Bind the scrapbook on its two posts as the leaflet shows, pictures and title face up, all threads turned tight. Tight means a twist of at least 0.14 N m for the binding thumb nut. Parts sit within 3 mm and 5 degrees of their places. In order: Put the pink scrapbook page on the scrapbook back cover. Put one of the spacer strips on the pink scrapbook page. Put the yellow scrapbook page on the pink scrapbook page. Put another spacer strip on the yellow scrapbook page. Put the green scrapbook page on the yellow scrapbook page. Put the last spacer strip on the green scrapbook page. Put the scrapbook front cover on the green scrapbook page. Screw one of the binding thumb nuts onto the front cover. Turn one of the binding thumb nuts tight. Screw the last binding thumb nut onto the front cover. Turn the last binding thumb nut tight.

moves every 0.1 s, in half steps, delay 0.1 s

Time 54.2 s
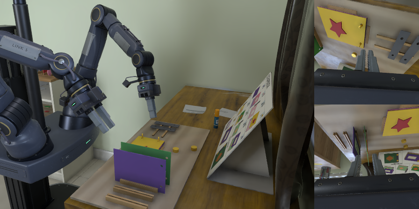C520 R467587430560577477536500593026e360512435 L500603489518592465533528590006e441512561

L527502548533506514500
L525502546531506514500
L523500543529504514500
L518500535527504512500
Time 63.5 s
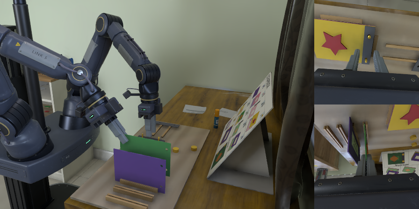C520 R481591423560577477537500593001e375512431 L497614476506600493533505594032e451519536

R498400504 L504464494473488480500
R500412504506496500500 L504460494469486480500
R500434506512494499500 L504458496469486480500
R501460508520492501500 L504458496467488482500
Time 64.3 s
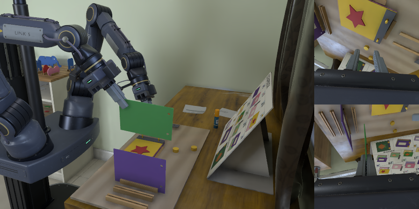C520 R481567426560580497529482594001e368512433 L499597473536582455522539589032e437511554

R501504516536486502500 L480462493463496492500
R501504518536486502500 L471464492462498496500
R499502516534486500500 L467470490462500498500
R499502514532486500500 L467472490466500500500
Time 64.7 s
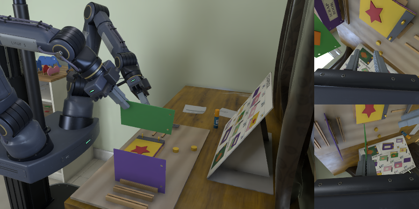C520 R482568429558578525519457588001e372512431 L495590471542565436521561576032e433510564

R499502512530488502500 L469472492468502502500
R499502514530488502500 L467472492468504504500
R499500514532488502500 L465470492464504506500e519516541
R499502514534486502500 L461468490462506508500
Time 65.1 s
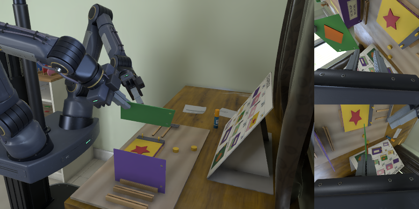C520 R482568432554570547512438578001e377513428 L489584470540548422520578559032e436513574

R499500514534486500500 L459470489465510510500
R499500514534486500500 L461470490465510512500
R497500514534486502500 L461470492465510514500
R497500512534486502500 L461470492467512514500
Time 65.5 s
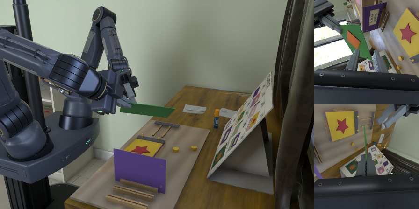C520 R482569434548556568505421561001e384516423 L481578468533529410516592535032e439515580

R497498512534486502500 L464470494469514516500
R499498512536486502500 L464472494469516516500
R499498512536486502500 L468476496473514516500
R497498510534486502500 L474480498479512513500
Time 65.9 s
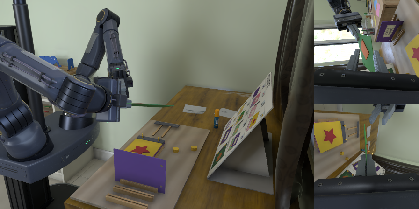C520 R481569437539536585502408538001e391521416 L473572466522510403507599512032e443518583

R497496510536484502500 L480484499485510509500
R497496508534486500500 L490492499492506505500
R497498508530488500500
R496498506524490500500
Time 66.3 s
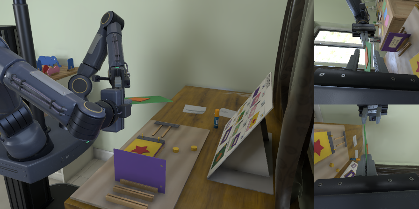C520 R481568439529513595500401514001e398528410 L469569466515500401500600500032e447520584

R498498506516494501500
R498498502510496501500
hold
hold
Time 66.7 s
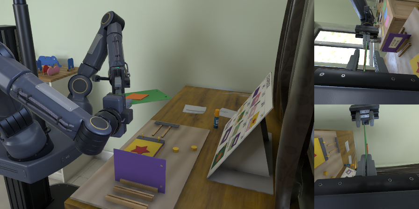C520 R481568439524500597500400500001e402532407 L469569465515500401500600500032e447520584

hold
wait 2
L498498496
L499500488
L502500476
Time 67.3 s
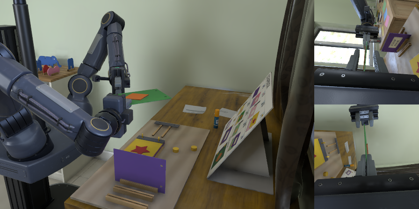C520 R481568439523500597500400500001e402532406 L469568465515500401500600500032e448521584

L504498468
L504498464
R498498502 L504498464
L502500474
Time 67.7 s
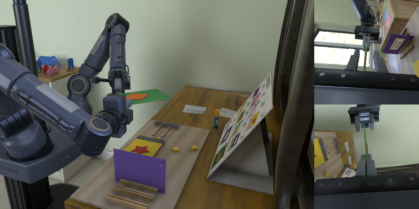C520 R481568439523500597500400500001e402532406 L470568458514500401500600500032e454523580

L501498484
hold
hold
hold
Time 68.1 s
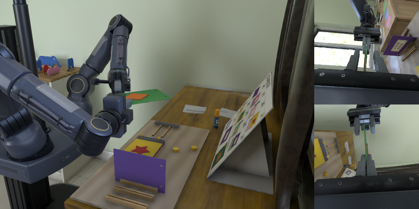C520 R481568439523500597500400500001e402532406 L471568454514500401500600500032e458524576

hold
L498500500500500500468
hold
hold
hold
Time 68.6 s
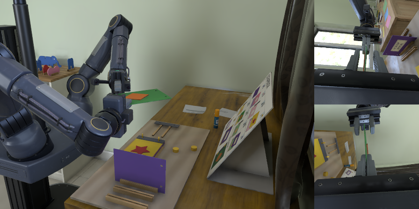C520 R481568439523500597500400500001e402532406 L471569454514500401500600500024e458524576

L498498502
hold
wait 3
R498498502500500500525
hold
